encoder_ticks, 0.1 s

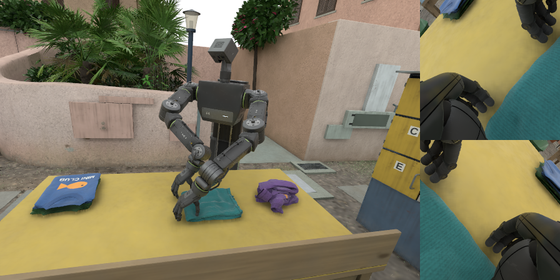R joints 77 -4 -113 65 62 -80 124, 525 48 804, -10 9 -99, 71 -69 -13, 51, tips 13 7 105, 18 71 106, 3 71 105, -10 72 102, -23 74 92. L joints 72 16 -97 36 114 -50 -55, 634 130 804, -6 12 -99, -44 89 13, 51, tips 13 -7 104, 18 -72 105, 3 -71 105, -11 -72 102, -24 -74 92. Torso joints 732. Base. Camera 1204 431 1329, -87 -36 -32, -41 91 7
2929,2003,760,2791,2749,1142,3464,51,13,7,105,18,71,106,3,71,105,-10,72,102,-23,74,92,2866,2226,944,2463,3343,1484,1425,51,13,-7,104,18,-72,105,3,-71,105,-11,-72,102,-24,-74,92,732,0,0,2048

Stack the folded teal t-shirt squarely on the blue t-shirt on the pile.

2920,2004,764,2788,2738,1142,3464,52,13,7,105,18,71,106,4,71,105,-10,72,102,-24,74,92,2860,2221,948,2450,3346,1484,1415,51,13,-7,104,18,-71,105,4,-71,105,-11,-72,102,-24,-74,92,731,0,0,2048
